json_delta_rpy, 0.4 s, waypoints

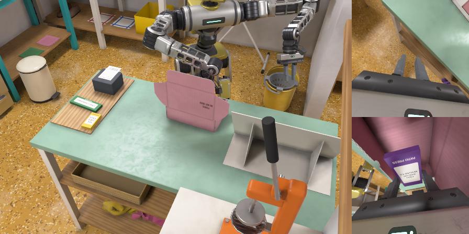R 428 -192 115, -28 -39 -88, 81 -59 0, 57. L 430 298 125, 44 -1 -90, -3 -100 0, 25. Base. Camera 1539 -475 1062, -71 13 -69, 20 98 -2

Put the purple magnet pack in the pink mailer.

{"right": {"position": {"x": 11.5, "y": 16.0, "z": -2.0}, "rotation": {"roll": 0.5, "pitch": -0.3, "yaw": 0.3}, "grip": 0.43}, "left": {"position": {"x": 0.4, "y": -0.2, "z": -0.2}, "rotation": {"roll": 0.2, "pitch": 0.4, "yaw": 0.3}}, "base": {"forward": 0.0, "left": 0.0, "turn_left": 0.1}}
